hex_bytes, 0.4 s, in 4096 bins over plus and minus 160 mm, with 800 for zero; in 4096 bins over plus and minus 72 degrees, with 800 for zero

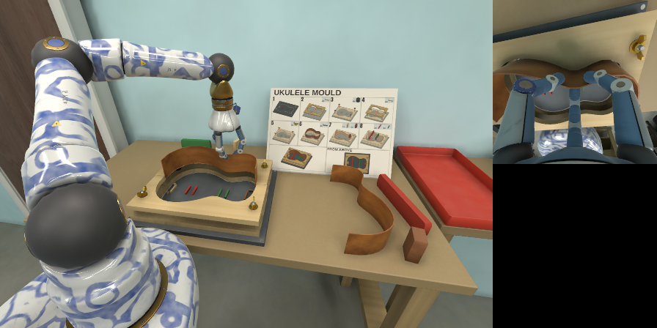R -77 342 639, -2 100 1, 62 2 -79, 24, tips 0 -27 146, 24 10 147, -6 3 145. Base. Camera 463, -2 51 86, 100 4 0

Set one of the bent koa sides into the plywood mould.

7FE7FE832800800800D7D800800800800800800800800800800800800
